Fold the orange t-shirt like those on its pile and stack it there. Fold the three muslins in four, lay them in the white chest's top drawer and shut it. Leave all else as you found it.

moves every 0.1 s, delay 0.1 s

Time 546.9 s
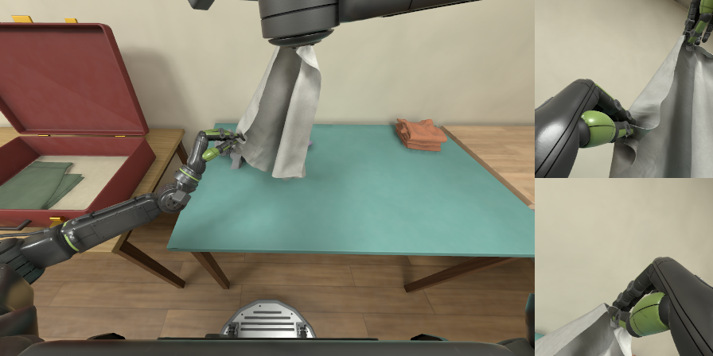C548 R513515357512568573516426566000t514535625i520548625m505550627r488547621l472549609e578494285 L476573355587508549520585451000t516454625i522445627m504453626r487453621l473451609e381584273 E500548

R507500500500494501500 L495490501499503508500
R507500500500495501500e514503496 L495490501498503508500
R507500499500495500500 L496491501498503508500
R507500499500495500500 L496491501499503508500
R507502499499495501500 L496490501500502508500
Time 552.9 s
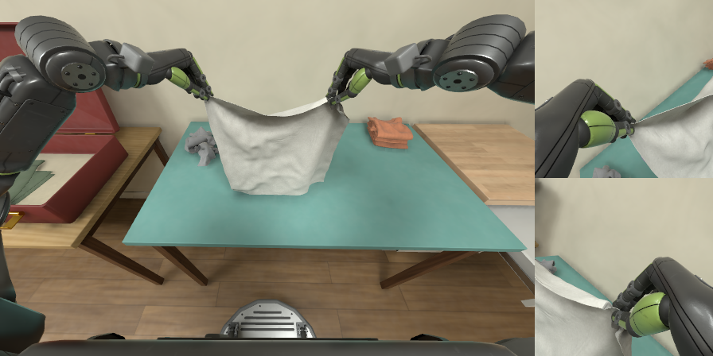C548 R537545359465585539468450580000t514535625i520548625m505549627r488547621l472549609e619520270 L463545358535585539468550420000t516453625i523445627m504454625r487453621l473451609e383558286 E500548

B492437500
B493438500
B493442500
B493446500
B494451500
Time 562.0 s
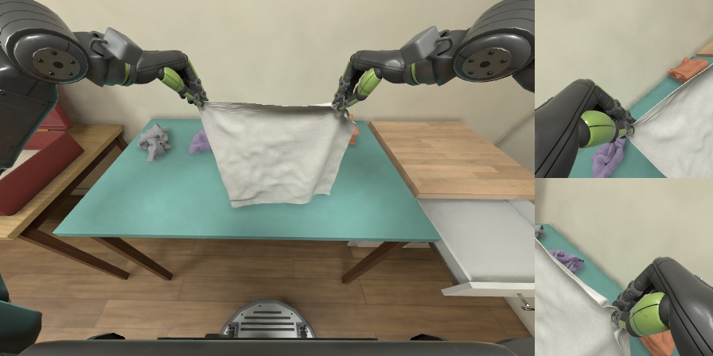C548 R539546353469590530466460585000t514535625i520548625m505549627r488547621l472549609e621521268 L461546353531590531466541415000t516453625i523445627m504454625r487453621l473451609e382555286 E500548

R500514523e493501515 L499514523
R500515522e493502515 L500515522
R500517521e493503515 L500517521
R501517520e493504515 L500518520
R501518520e492505515 L499518520
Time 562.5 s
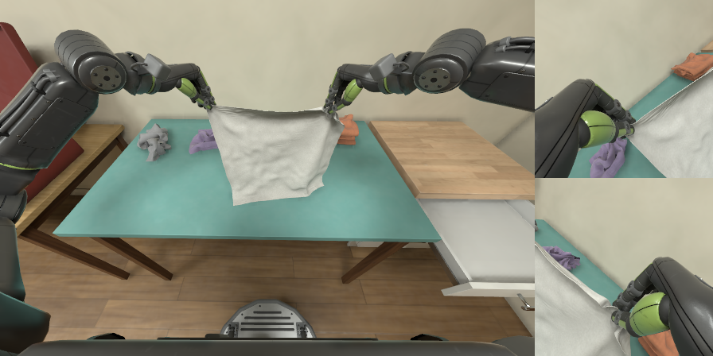C548 R539554365469590530466460585000t514535625i520548625m505549627r488547621l472549609e617522276 L461554365531590531466541415000t516453625i523445627m504454625r487453621l473451609e385559289 E500548

R500519520e491505516 L499519520
R500519519 L500519519500500501500
R500518519 L500518519
R500519518 L500519519
R500520518 L500520518
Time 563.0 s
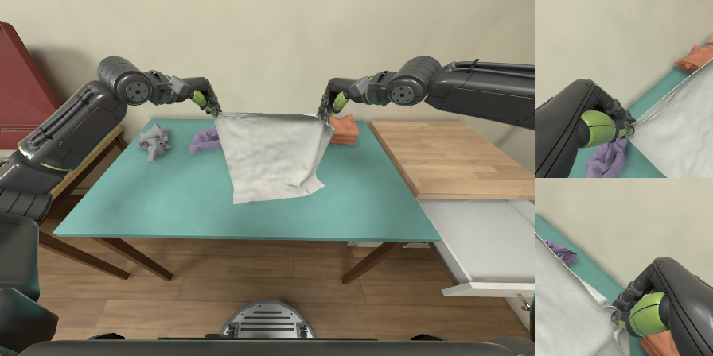C548 R540566378469590530466460585000t514535625i520548625m505549627r488547621l472549609e612526284 L461566378531590531466540415000t516453625i523445627m504454625r487453621l473451609e389564292 E500548

R500520518 L500520518
R500520518 L499521518
R500520518 L499520518
R500520518e488511516 L500520518
R500520518e488512515 L500521517
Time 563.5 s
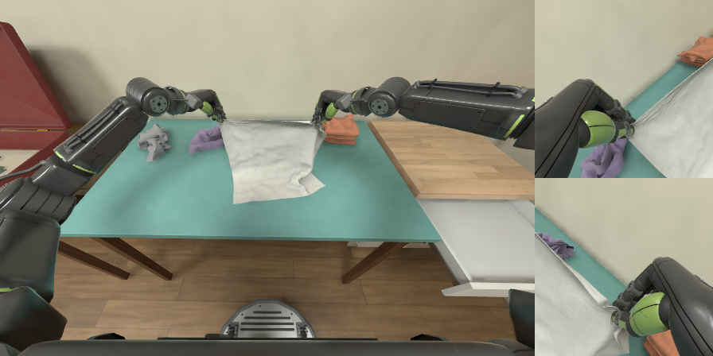C548 R539578389469590530466460585000t514535625i520548625m505549627r488547621l472549609e607531292 L461577389531590531466540415000t516453625i523445627m504454625r487453621l473451609e393569295 E500548

R500520517e489516515 L500521517
R500521517e489520515 L500520518
R501521518e488522515 L500520518
R500521517 L500521517
R500520517 L500520517
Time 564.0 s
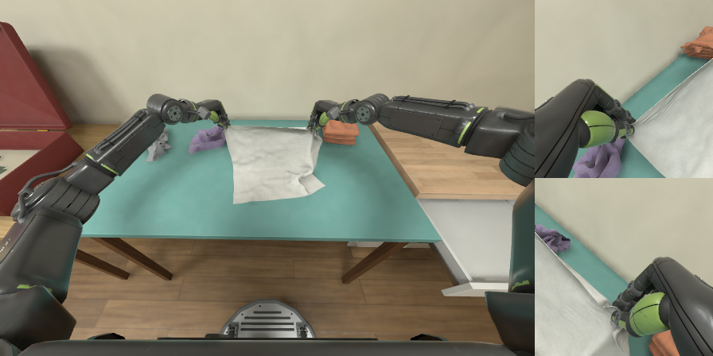C548 R540590399469590530466460585000t514535625i520548625m505549627r488547621l472549609e601541300 L461590399531590531466540415000t516453625i523445627m504454625r487453621l473451609e400573299 E500548

R500521516 L499520517
R500520516 L499520516
R500515513 L500516512
R500510508 L500510508
R500504503 L500503503
